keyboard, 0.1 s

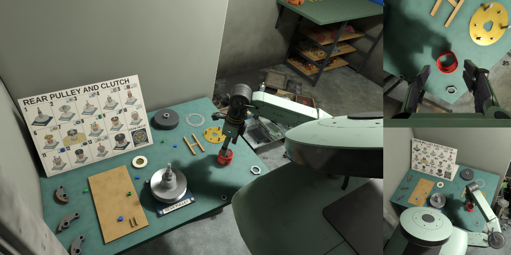R 197 755 659, 0 100 0, 47 0 88, 72. Base. Camera 1699, 5 71 71, 100 -7 0

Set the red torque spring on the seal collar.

> f4
